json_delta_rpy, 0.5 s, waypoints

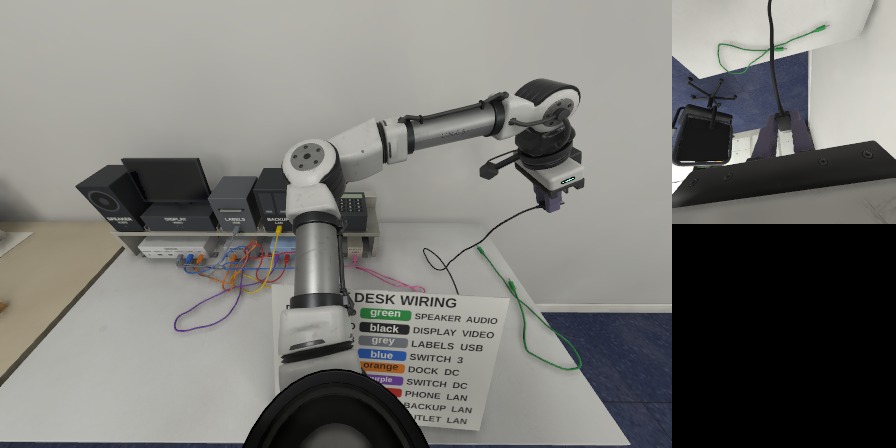R 626 -442 340, 0 -58 -82, 100 -1 0, 19. Base. Head 0 43. Camera 253 0 625, 73 0 -68, 0 -100 0

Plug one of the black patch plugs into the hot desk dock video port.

{"arm": {"position": {"x": 18.5, "y": 17.2, "z": 147.4}, "rotation": {"roll": -20.2, "pitch": 0.3, "yaw": 4.5}, "grip": 0.00}, "base": {"forward": -0.2, "left": 0.1, "turn_left": 0.0}}
